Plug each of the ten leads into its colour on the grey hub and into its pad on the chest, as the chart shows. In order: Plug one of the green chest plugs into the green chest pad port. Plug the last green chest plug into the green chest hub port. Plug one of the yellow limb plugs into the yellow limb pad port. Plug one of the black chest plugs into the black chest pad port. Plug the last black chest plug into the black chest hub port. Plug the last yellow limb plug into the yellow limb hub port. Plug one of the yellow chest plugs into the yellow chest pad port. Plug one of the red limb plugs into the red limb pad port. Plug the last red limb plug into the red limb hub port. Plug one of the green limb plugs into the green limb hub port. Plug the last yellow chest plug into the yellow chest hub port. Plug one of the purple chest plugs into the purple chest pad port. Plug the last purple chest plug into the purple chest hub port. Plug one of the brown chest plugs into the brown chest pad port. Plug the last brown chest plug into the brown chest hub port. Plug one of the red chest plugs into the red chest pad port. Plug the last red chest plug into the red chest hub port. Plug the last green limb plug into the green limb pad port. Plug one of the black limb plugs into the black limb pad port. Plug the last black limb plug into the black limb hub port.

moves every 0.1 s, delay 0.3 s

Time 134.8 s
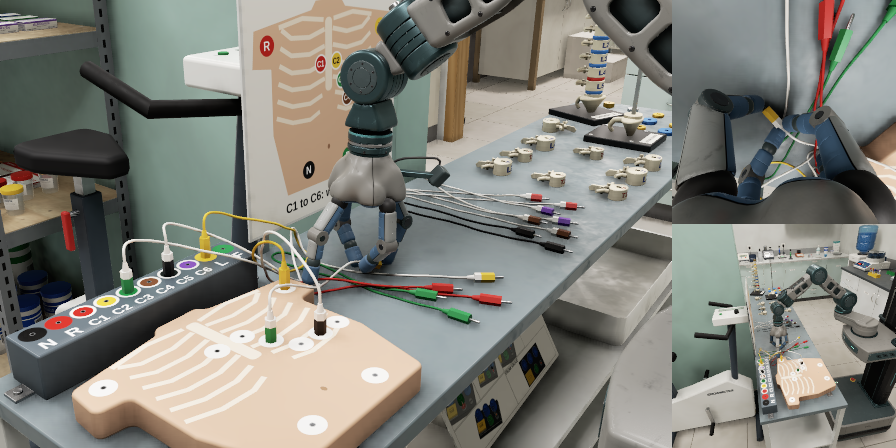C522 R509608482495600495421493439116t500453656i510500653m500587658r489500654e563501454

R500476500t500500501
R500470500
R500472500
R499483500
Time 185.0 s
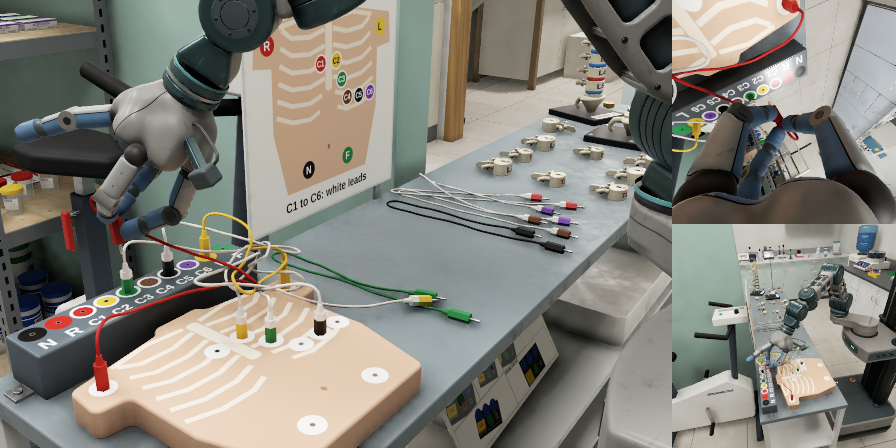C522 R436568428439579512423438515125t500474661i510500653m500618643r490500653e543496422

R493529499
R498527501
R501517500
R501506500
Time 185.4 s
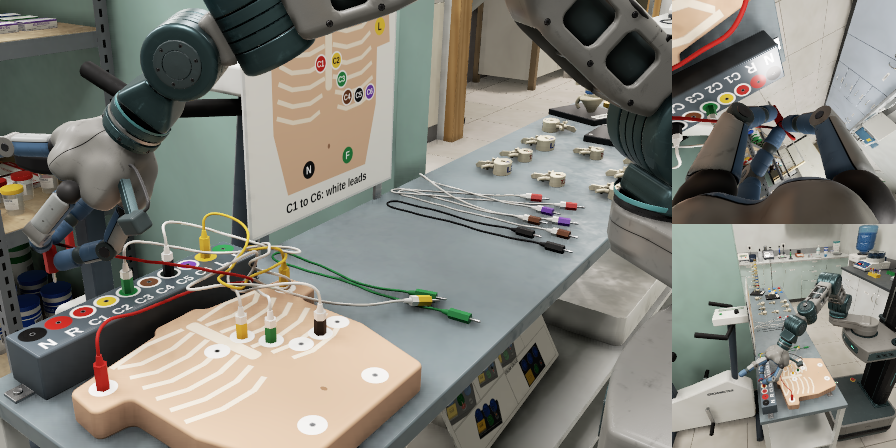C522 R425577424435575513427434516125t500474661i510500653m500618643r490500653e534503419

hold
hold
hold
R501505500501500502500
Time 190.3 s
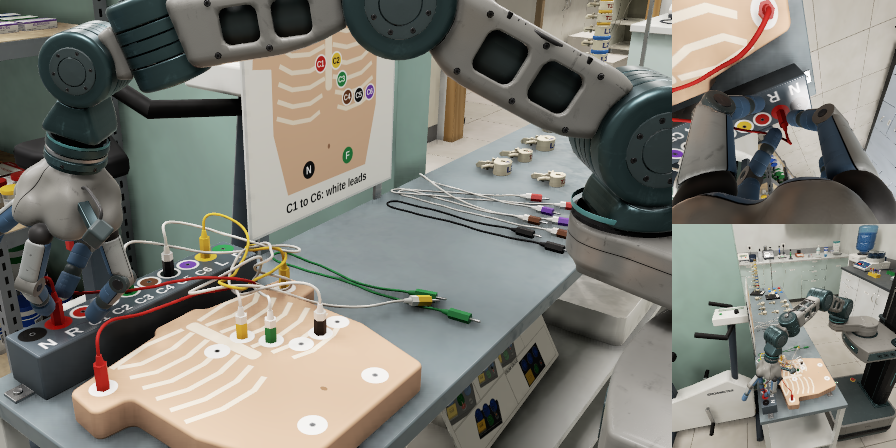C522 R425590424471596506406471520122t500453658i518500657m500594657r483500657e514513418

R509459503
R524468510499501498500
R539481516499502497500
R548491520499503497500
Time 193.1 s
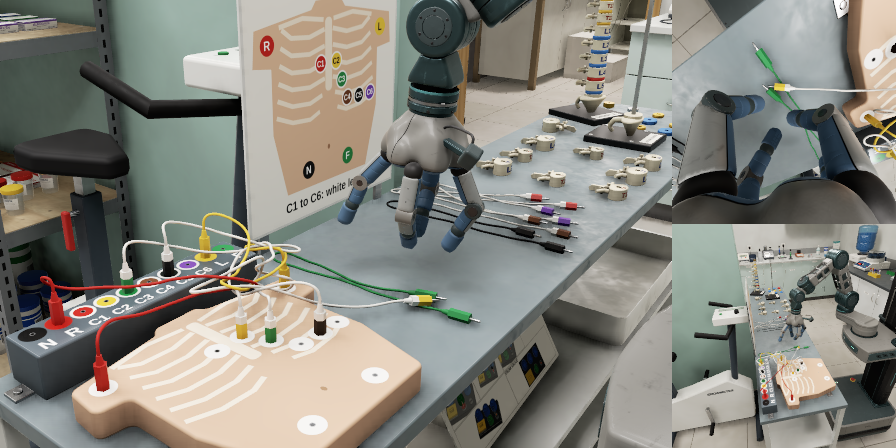C522 R526592465492600503408491537122t500453658i518500657m500594657r482500657e583484438

hold
hold
R500510500
R500521499
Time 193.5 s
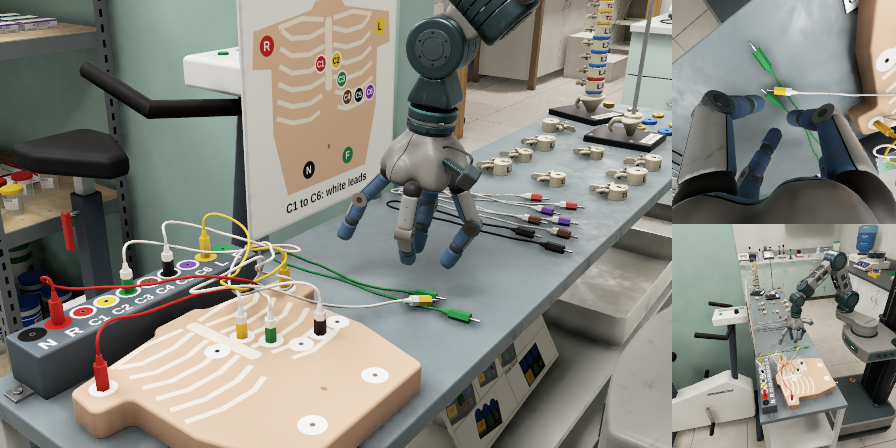C522 R526595465491600504408491537122t500453658i518500657m500594657r482500657e582485439

R500524500
R500521500
R501515500
R500510500
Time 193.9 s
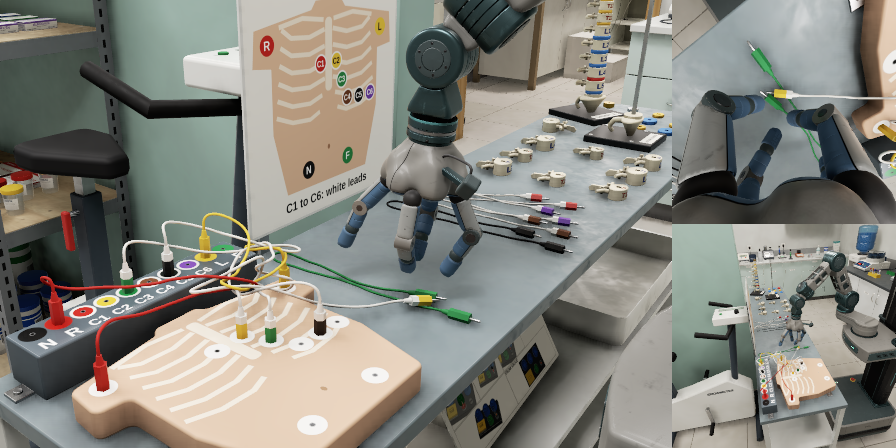C522 R526601465492600503408491537122t500453658i518500657m500594657r482500657e578487440

R500508500
R500507500
hold
Rt500499499
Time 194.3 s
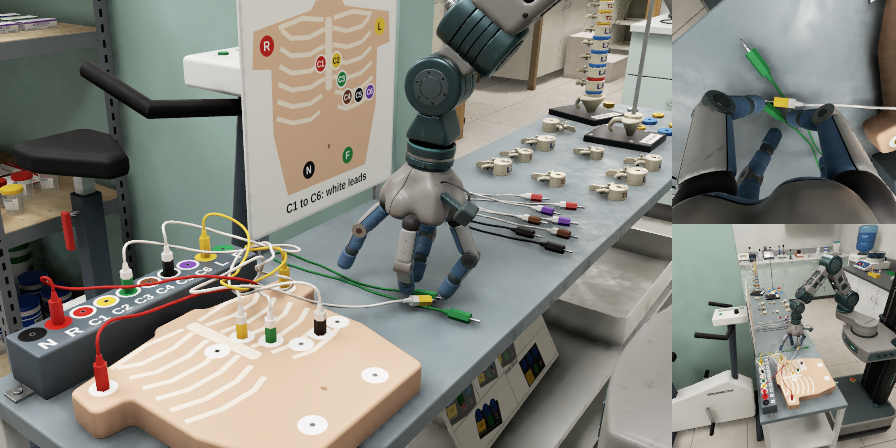C522 R526607465492600504408491537122t500453658i518500657m500594657r482500657e575489442

R500501500
Rt500498500
hold
Rt500498501
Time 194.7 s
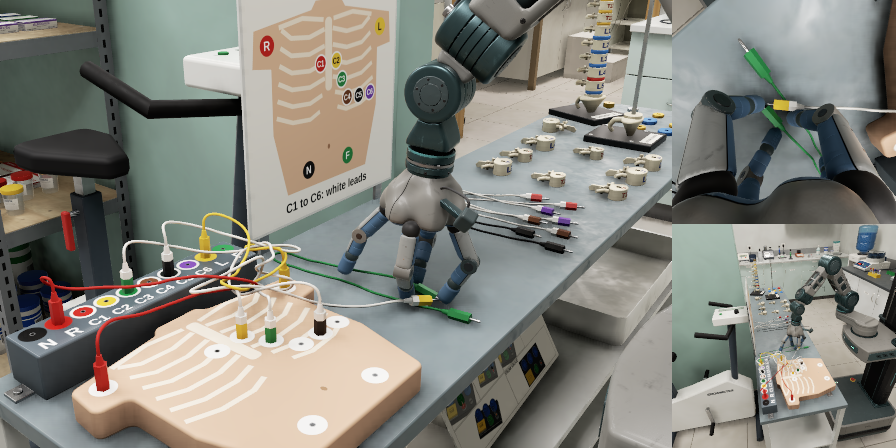C522 R526608465492600503408491537122t500453657i518500657m500594657r482500657e575489442

Rt500499502
Rt500500502
Rt500499500i490500495r510500495
Rt500501499i489500494r511500494
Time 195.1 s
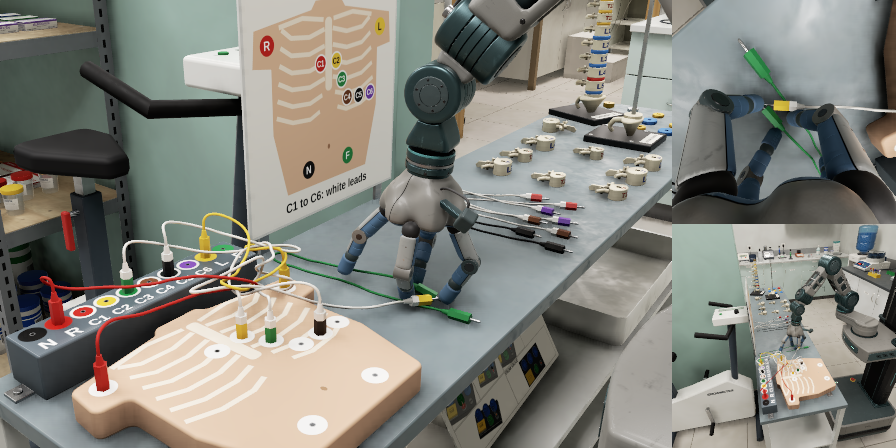C522 R526608465492600503408491537124t500451657i518500657m500594657r482500657e575489442

Rt500502498i489500494r511500494
Rt500503499i489500494r511500494
Rt500503499i489500494r511500494
Ri490500494
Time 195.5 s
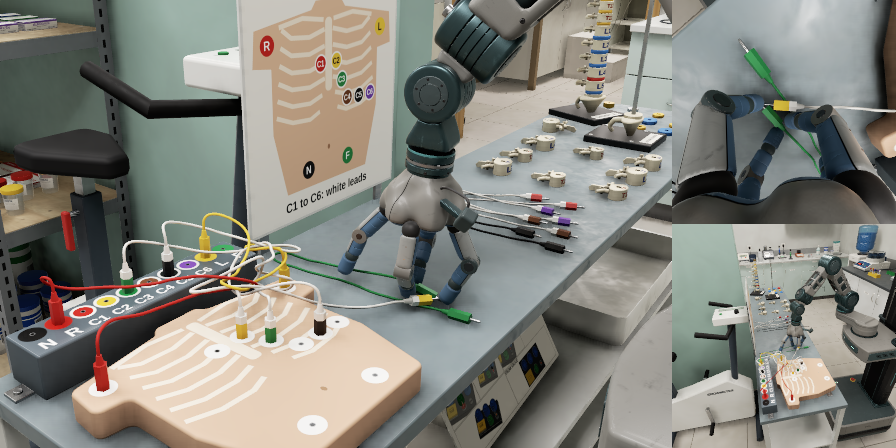C522 R526608465492600503408491537123t500452658i511500654m500594657r489500654e575489442

Rr510500494
Rt500501502
Rt500500502
Rt500498503
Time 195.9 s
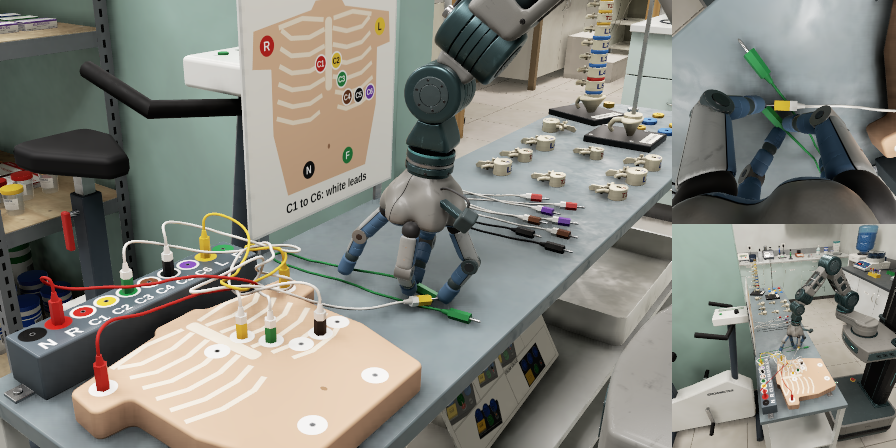C522 R526608465492600503408491537121t500454656i510500653m500594657r490500653e575489442

hold
hold
hold
R499490500t500499497
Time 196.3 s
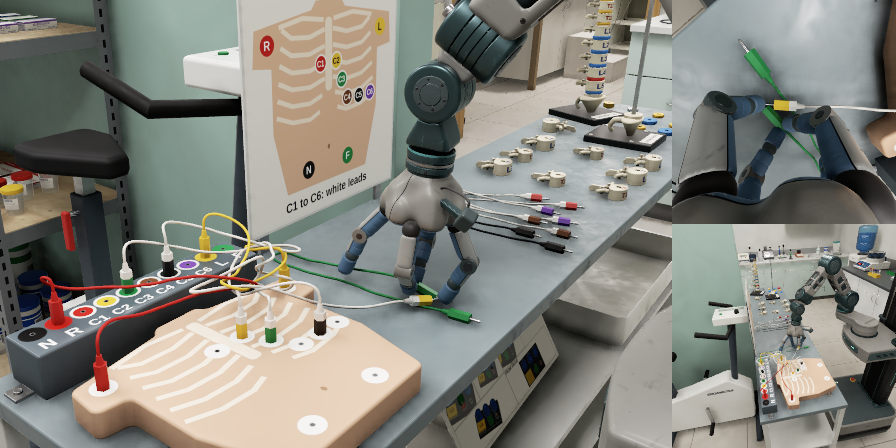C522 R526608465492600503408491537122t500453659i510500653m500594657r490500653e575489442

R499478500t500498495
R500471500t500499496
R501472500t500499500
R500482500t500501502
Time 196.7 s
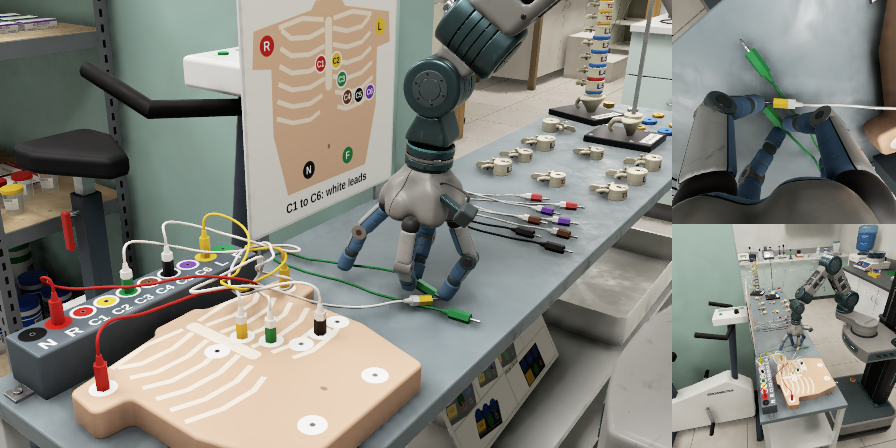C522 R526603465492600504408491537122t500453657i510500653m500594657r490500653e577487441

hold
hold
hold
Rt500511500
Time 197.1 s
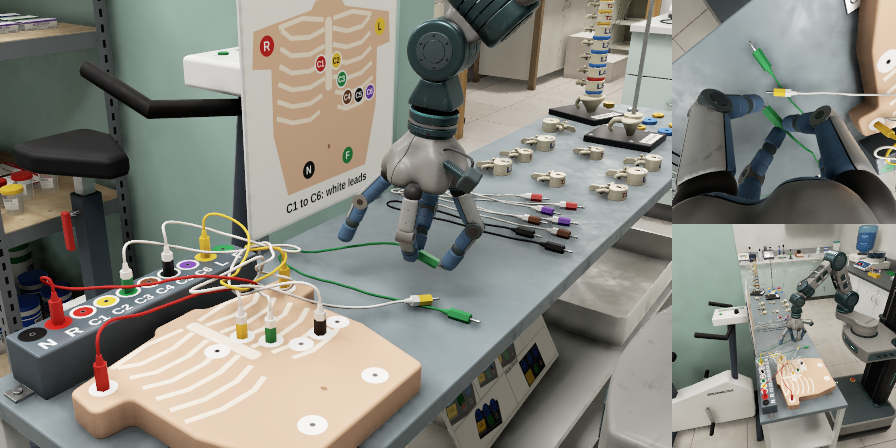C522 R526595465491600504408491537123t500452657i510500653m500594657r490500653e582485439

Rt500510503
Rt500509503
Rt500508503
Rt500508503
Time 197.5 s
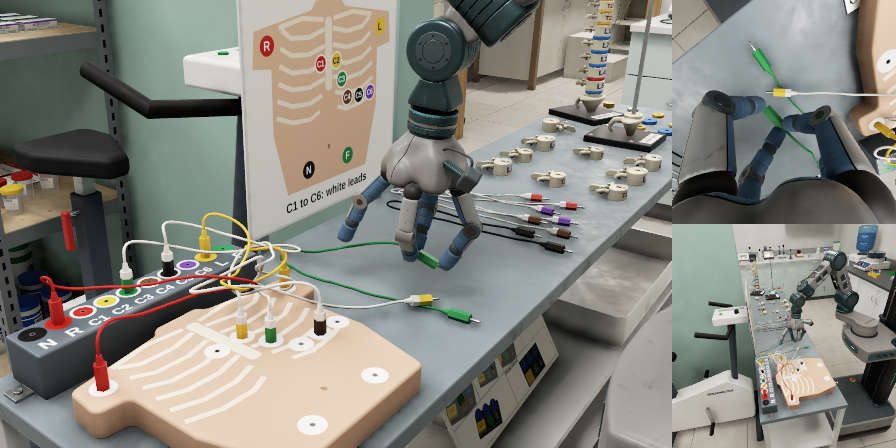C522 R526596465492600504408491537118t500457658i510500653m500594657r490500653e582485439

Rt500510502
Rt500510500
hold
hold
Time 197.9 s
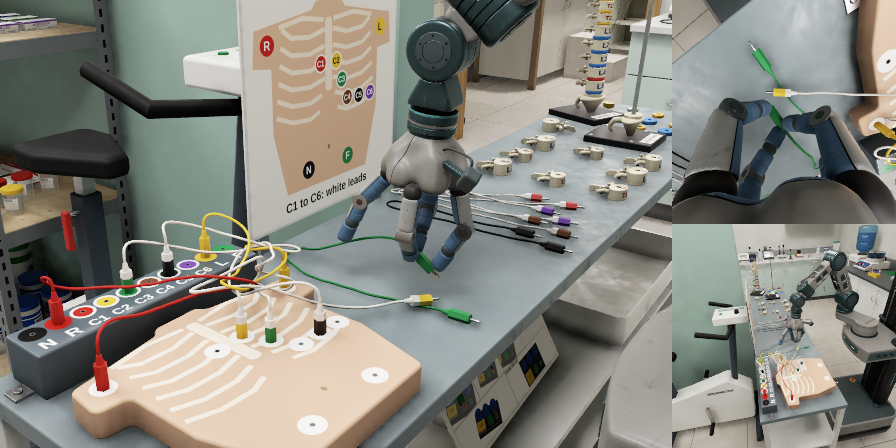C522 R526596465492600504408491537109t500466663i510500653m500594657r490500653e582485439

hold
hold
R491488501501505503500
R482475502503512506500
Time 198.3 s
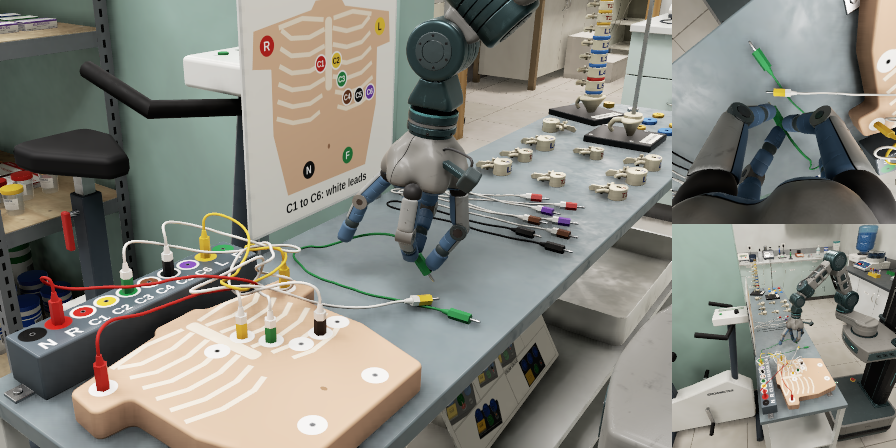C522 R526596465492600504408491537103t500472662i510500653m500594657r490500653e582485439

R474464503505518509500
R468460502507521511500
R465459498509523512500
R462462493510523512500
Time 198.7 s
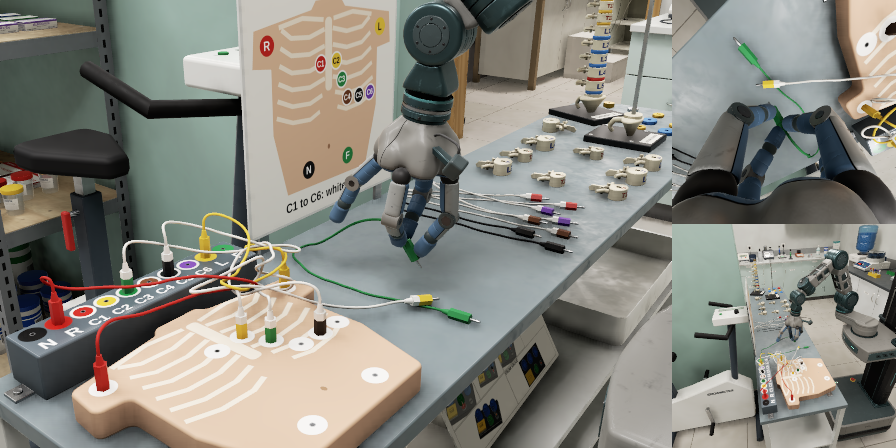C522 R519587466485598509416482550103t500472662i510500653m500594657r490500653e584482436

R458470484511523511500
R454479478512524510500
R450489478514524508500e448511480
R446495483514523507500e433518476
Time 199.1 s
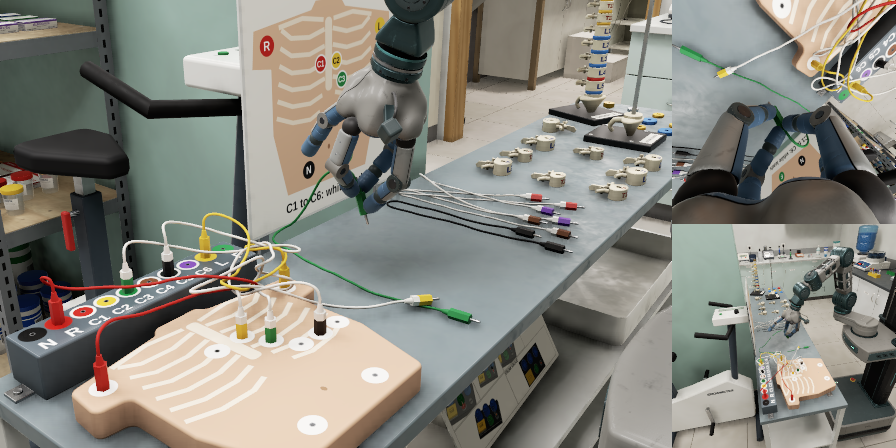C522 R503571464474592529441461571103t500472662i510500653m500594657r490500653e582480429

R444500488515523506500e423527471
R444502492515522505500e416531467
R451503505512518503500
R460503521509513502500
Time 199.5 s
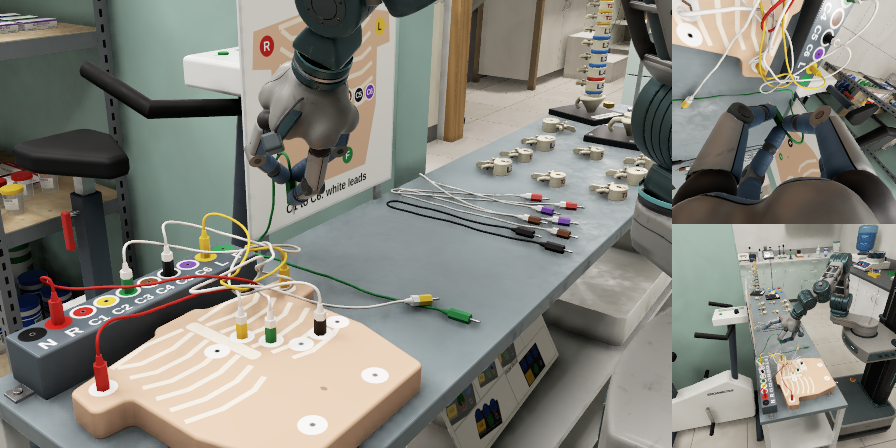C522 R484567457478583551469445577103t500472662i510500653m500594657r490500653e565484423

R475507537506508501500
R486513541
R493523532
R498530518500499500500
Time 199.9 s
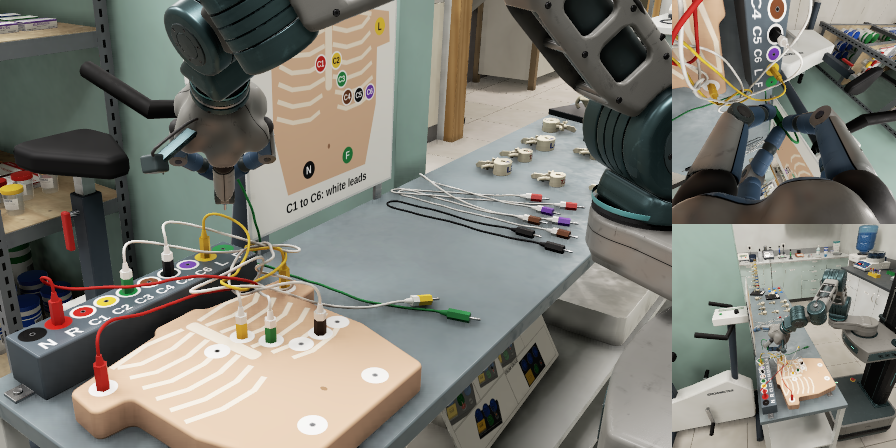C522 R464568463489573567491432573103t500472662i510500653m500594657r490500653e532498413

R499532507
R500529502
R501518501
R500507500
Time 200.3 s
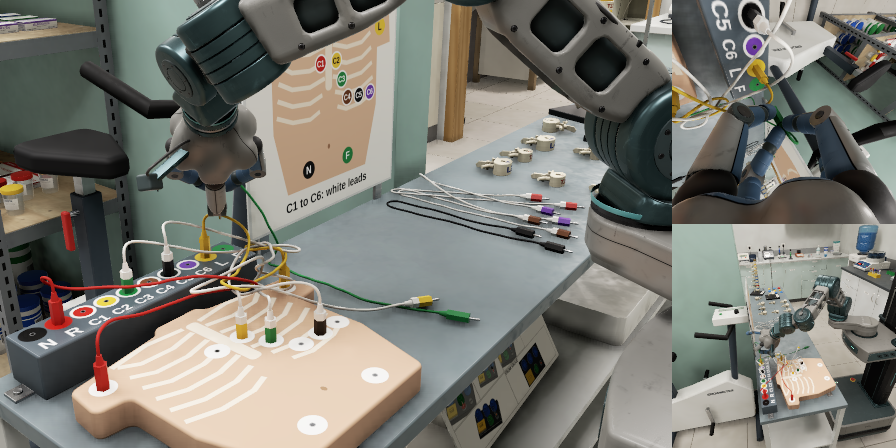C522 R462579472490573568491432572102t500473662i510500653m500594657r490500653e527503418

R500501500
hold
hold
R501505500498499500500
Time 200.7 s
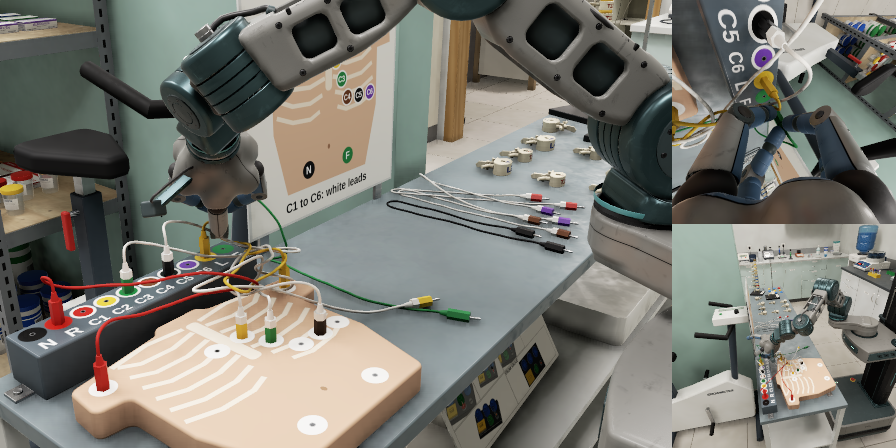C522 R462583472489573568491432572101t500474662i510500653m500594657r490500653e527505418

R501509500497499501500
R501509501
R500508500499500500500
R499507499
